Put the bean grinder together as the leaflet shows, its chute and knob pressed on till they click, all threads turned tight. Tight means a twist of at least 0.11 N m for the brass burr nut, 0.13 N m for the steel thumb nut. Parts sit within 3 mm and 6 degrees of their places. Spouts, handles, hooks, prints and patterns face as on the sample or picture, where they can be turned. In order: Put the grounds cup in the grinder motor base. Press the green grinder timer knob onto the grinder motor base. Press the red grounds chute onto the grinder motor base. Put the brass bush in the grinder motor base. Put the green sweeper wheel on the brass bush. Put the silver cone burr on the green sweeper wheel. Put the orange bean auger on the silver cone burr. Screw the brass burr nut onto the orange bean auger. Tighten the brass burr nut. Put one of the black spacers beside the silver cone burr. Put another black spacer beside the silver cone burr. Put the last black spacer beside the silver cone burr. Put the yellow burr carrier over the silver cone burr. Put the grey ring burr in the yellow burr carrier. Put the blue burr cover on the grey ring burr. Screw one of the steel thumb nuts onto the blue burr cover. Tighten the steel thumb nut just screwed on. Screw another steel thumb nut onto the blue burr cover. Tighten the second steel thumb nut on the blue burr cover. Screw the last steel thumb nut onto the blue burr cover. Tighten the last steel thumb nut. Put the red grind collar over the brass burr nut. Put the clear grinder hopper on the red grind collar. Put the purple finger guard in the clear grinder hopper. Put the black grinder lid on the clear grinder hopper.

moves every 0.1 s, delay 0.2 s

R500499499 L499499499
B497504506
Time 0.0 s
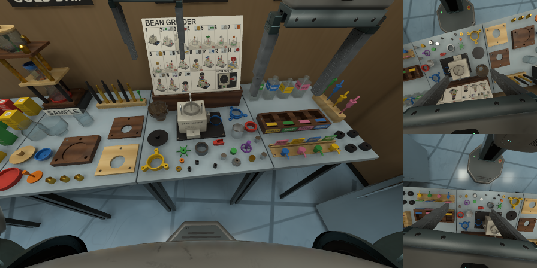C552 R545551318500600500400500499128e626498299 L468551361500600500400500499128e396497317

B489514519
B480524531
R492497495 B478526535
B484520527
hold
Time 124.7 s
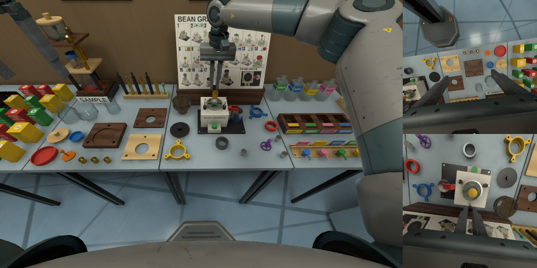C552 R514600393500600500400500500013e580527338 L396551336500600500400500499128e346516276

R501528499
R501521499
R501512499
hold
hold
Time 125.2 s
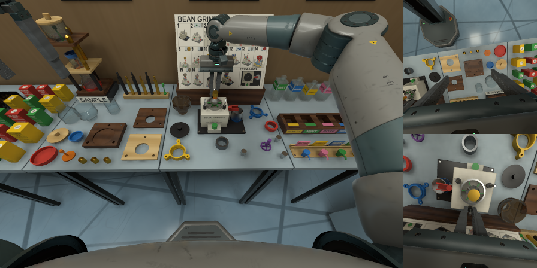C552 R514611393500600500400500500013e580534339 L396551336500600500400500499128e346516276

R501500498500500500508
hold
R501498499
R501491499
R501480499e496488499
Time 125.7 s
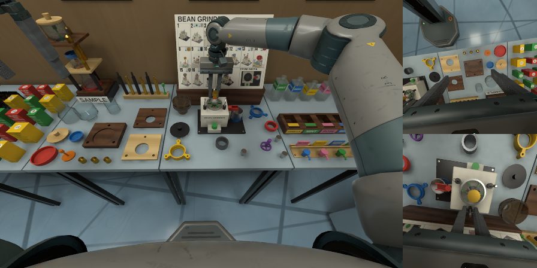C552 R514612393500600500400500500022e580535339 L396551336500600500400500499128e346516276

R501462498
R500447496
R495441489
R489445479
R479463464
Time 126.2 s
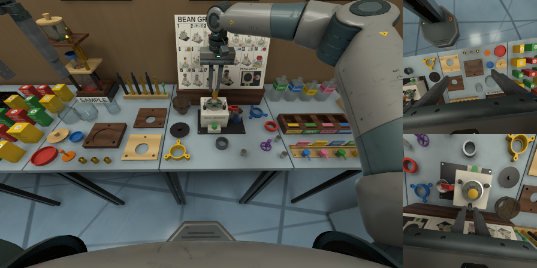C552 R514600393500600500400500500022e580529338 L396551336500600500400500499128e346517275

R472483451
R467501443500499499500e493489498
R465511440500499500540e490493500
R464516438500500500540
R464518437499500500540
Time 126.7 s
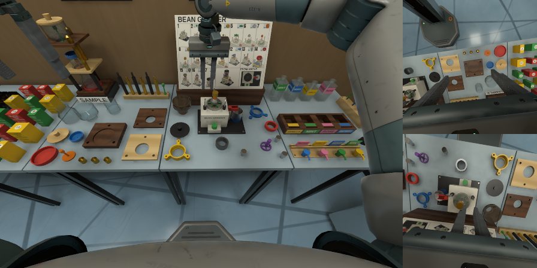C552 R504590377500600501400500499027e579520336 L396551336500600500400500499128e346517276

R464518438499500500522
R463518438
R463518438e471500503
R464520438e467501503
R467528442e465506504
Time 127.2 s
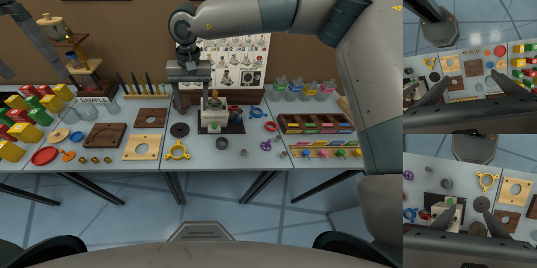C552 R489597353501600501400501499084e573518337 L396551336500600500400500499128e346517276

R470537449
R478549461
R485556474
R493550486500500501500
R498539493
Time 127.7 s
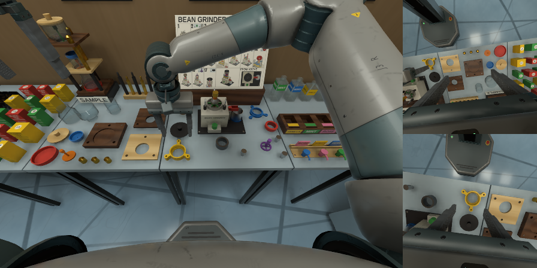C552 R476611333501600500400501499084e559521339 L396551336500600500400500499128e347516276

R500523497
hold
hold
R501500499
hold
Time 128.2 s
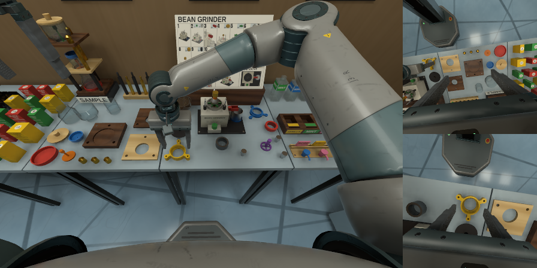C552 R475624330500600500400500499084e555530341 L397551336500600500400500499128e347516276

hold
R501505499
R500511499
R500520500e496512502
R500524500e494514502
R501523499
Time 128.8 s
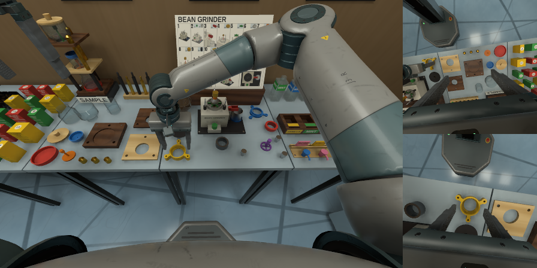C552 R475627331500600500400500499084e555532341 L396551336500600500400500499128e347516276

R501517499
R501510499
hold
hold
hold
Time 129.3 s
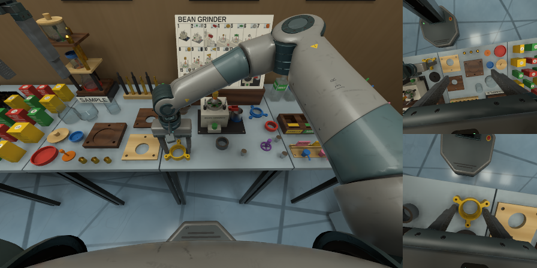C552 R475634331500600500400500499084e553536342 L397551336500600500400500499128e347516276

R501499499500500500481
hold
hold
hold
hold
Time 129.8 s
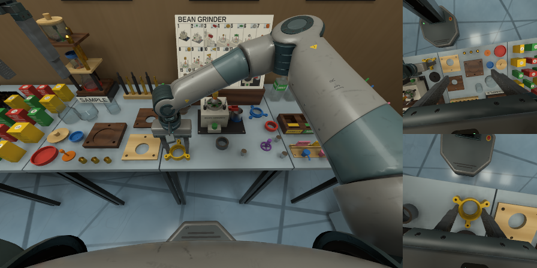C552 R475634331500600500400500499068e553536342 L397551336500600500400500499128e347516276

R501499499500500501496
hold
hold
R501499499500500500500
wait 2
R501492499
R501482499
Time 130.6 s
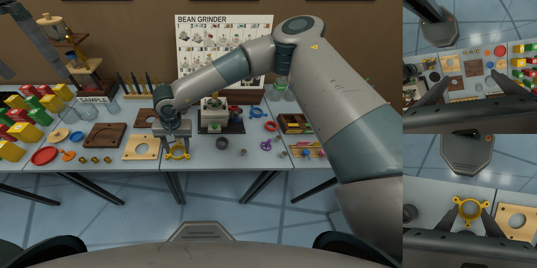C552 R475634331500600500400500499068e554536342 L397551336500600500400500499128e347516276

R501465499
R502451499
R505440504
R510437510
R518441521e525468492
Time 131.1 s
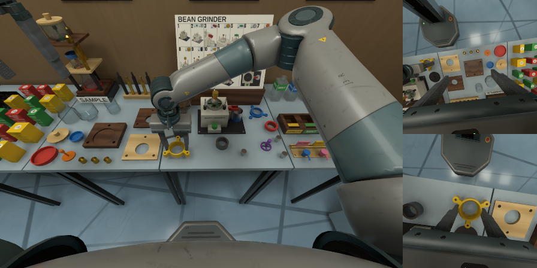C552 R475626331500600500400500499068e555531341 L397551336500600500400500499128e347516276

R526448530
R533458540
R538467546
R541473549
R541475550
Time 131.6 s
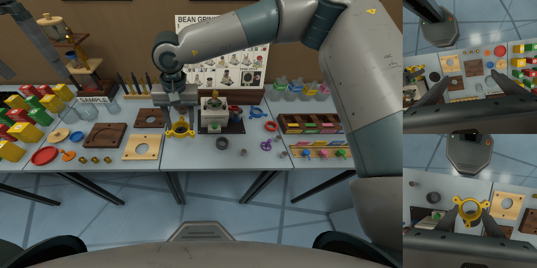C552 R483602341499600500400499499068e569518337 L397551336500600500400500499128e347516276

R541476550e529496494
R541476550
R542476550
R542477549
R540483547
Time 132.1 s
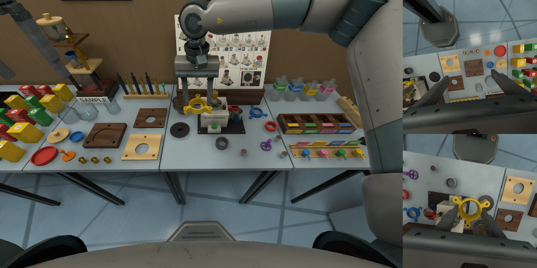C552 R497594360499600500400499499068e579517335 L396551336500600500400500499128e346517276

R536491543
R527502532
R517509520
R508509508
R504506502
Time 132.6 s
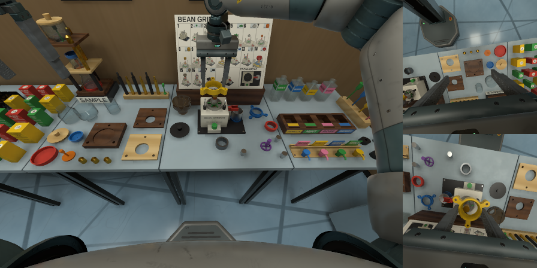C552 R513589379499600500400499499068e586520334 L396551336500600500400500499128e346517276

hold
R501500499
hold
hold
R500505499
R500510499
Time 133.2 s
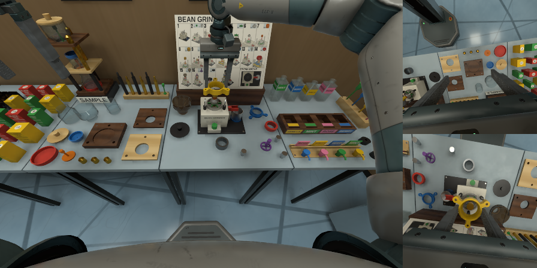C552 R514591381500600500400500499068e587521335 L396551336500600500400500499128e346517276

R501516499
R501517499
R501516498
R501516498e498508503
R501520499e498510503
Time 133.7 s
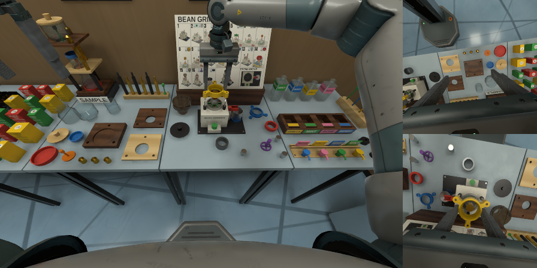C552 R514595381500600500400500499068e587523335 L396551336500600500400500499128e346517276

R501525499e498513504
R501524499e498514504
R501519499e499512503
R501511499e498507502
hold
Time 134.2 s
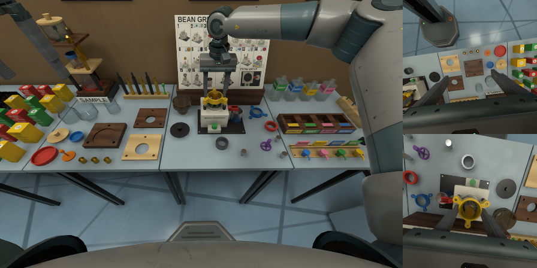C552 R514604381500600500400500499068e587527336 L396551336500600500400500499128e346517276

hold
hold
hold
R501500499500500500510
R501500499500500500507
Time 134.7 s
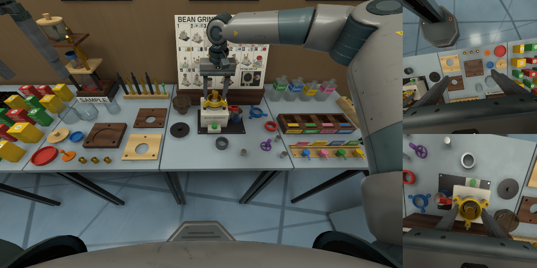C552 R514607381500600500400500499068e587528337 L396551336500600500400500499128e346517276

hold
hold
R501497499
R501491499
R501483498
R502469496
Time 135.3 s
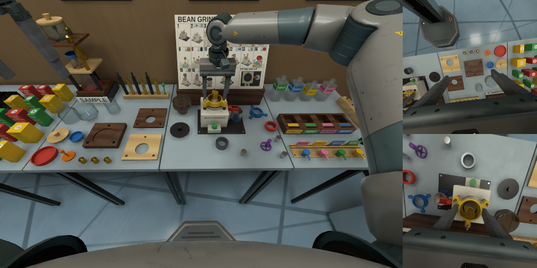C552 R514606381500600500400500499075e587528337 L396551336500600500400500499128e346517276

R503458492
R505462481
R507474470
R509497458
R511515450e525501492
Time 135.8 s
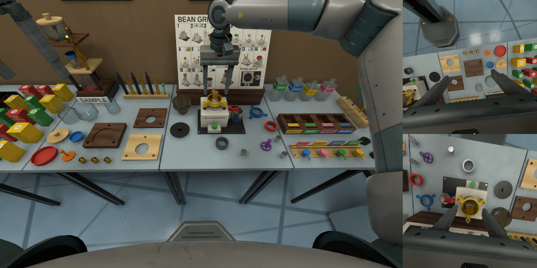C552 R515595378500600500400500499075e588522335 L396551336500600500400500499128e346517276

R511529445e525507493
R512535443499500500497e524510494
R511538443e523514495
R511540445e519516497
R510543451e515519499
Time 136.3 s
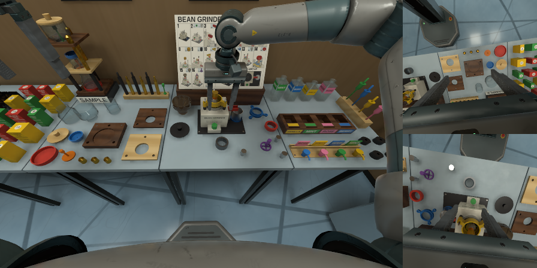C552 R518602358500600501400500499072e598522331 L396551336500600500400500499128e346517276

R509545459
R506540472
R503531483
R502519492
hold
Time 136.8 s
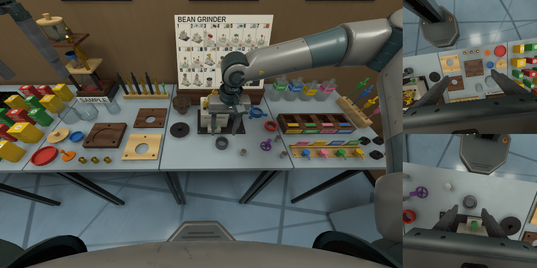C552 R521619341500600500400500499072e603529331 L396551336500600500400500499128e346517276

hold
hold
hold
R501504499
R501510499
R501517499
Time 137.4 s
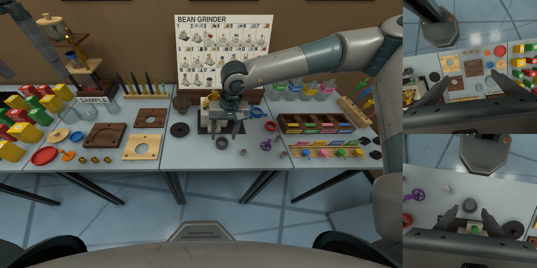C552 R522623340500600500400500499072e603532332 L396551336500600500400500499128e346517276

R501521499
R501520499
R501516499
R501509499501500501500
hold
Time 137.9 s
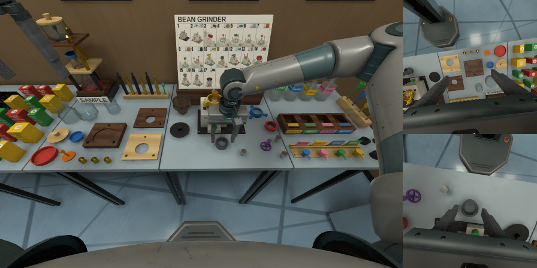C552 R522629340500600499400500499072e603537332 L396551336500600500400500499128e346517276

hold
hold
hold
R500499499500500500480
hold
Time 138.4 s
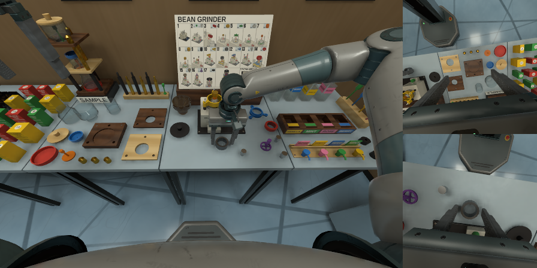C552 R522632340499600500400499499072e603538333 L396551336500600500400500499128e346517276

hold
hold
R501499499
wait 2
R501491499
R501481499e500486498
R501462499e502474495
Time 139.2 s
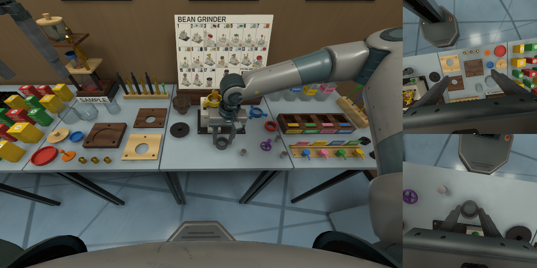C552 R522632340499600500400499499055e603538333 L396551336500600500400500499128e346517276

R501446499e504466492
R501433501e505460489
R500428504e503459488
R498430515e499464490
R495435527e493470494
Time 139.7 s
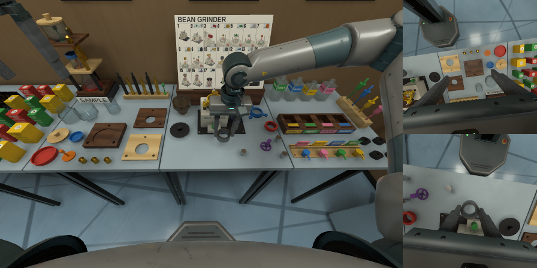C552 R522611341500600500400500499055e604525329 L396551336500600500400500499128e346517276

R493446541e485480500
R491456553e479487505
R489465560e472492509
R489470564e468495511
R488477563e464499513
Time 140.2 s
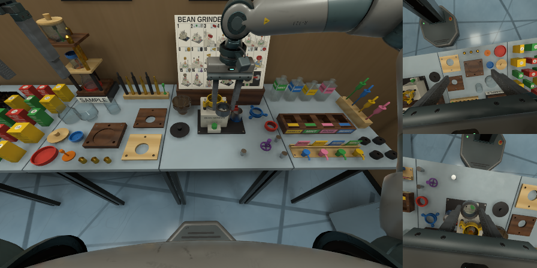C552 R519592355500600499400500499055e601517328 L396551336500600500400500499128e346517276

R489486558e465504513
R492499543e473507511
R496508527
R499509513
R501506505
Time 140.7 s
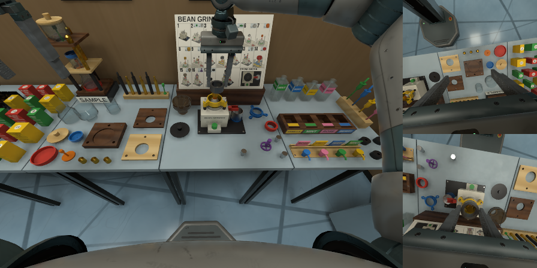C552 R514586378500600499400500499055e588517333 L396551336500600500400500499128e346516275

hold
hold
hold
R500504498
R500510497
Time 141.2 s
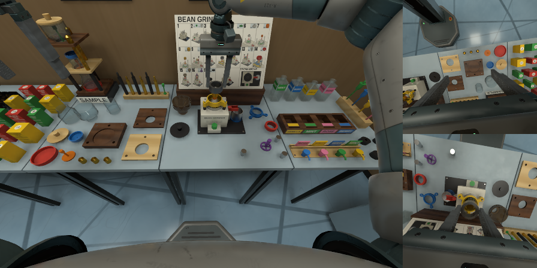C552 R514588380500600500400500499055e587518334 L396551336500600500400500499128e346517276

R501517497
R501521498
R501522499
R501520499
R501516499
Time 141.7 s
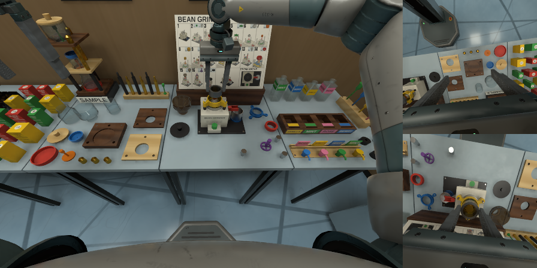C552 R514594379500600500400500499055e587521334 L396551336500600500400500499128e346517276

R501512498
R501510498
R501509499
R501509499
R501508499
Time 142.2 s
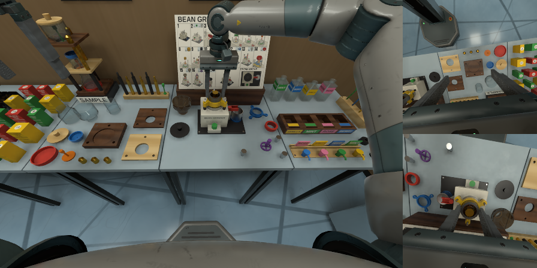C552 R514600379500600500400500499055e588525335 L396551336500600500400500499128e346517276

hold
hold
hold
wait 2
R501500499499500500510
R501500499499500500507
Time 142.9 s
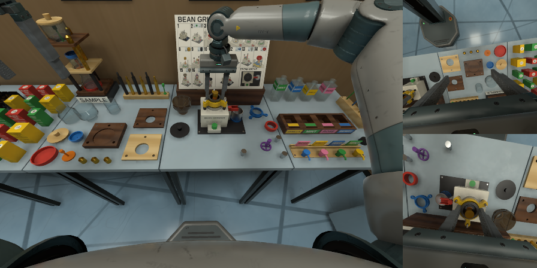C552 R514603379500600500400500499055e588526336 L396551336500600500400500499128e346517276

hold
hold
R501495498
R501487498
R505474499
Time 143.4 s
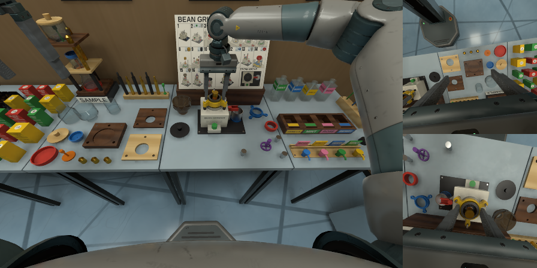C552 R514603379500600499400500499062e587527336 L396551336500600500400500499128e346517276

R511460501
R524458504501499500500e512480491
R540469507501497500500e525487488
R555489510500495500500e534499488
R564507512500493500500e540511488
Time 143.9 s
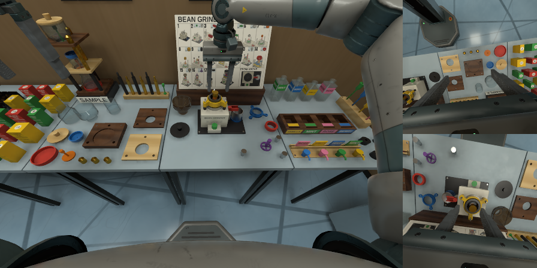C552 R520590381500600500400500498062e592520333 L396551336500600500400500499128e347517276

R569518514500492500522e541517488
R570522513500491500500e540519487
R569523513500491500500
R569524513500492500500
R566529512500493500500
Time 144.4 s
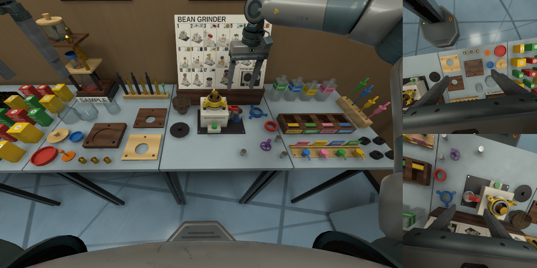C552 R546596386499600500401499487084e608525327 L396551336500600500400500499128e346517276

R562537511500494499500
R551547509501495499500
R536557506e513529497
R521556503
R511546501
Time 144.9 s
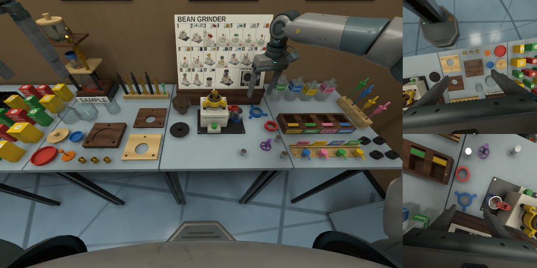C552 R569612391500600499402499479084e620536323 L396551336500600500400500499128e346517276

R504531499500500500500
R501516499
R500506499
hold
hold
